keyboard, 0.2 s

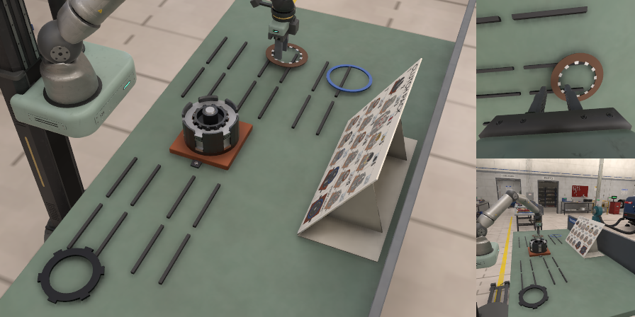R 112 1118 1503, -1 100 0, 39 0 92, 35. Base. Camera 1178, -1 73 69, 100 1 0

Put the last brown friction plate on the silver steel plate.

> f4 q1
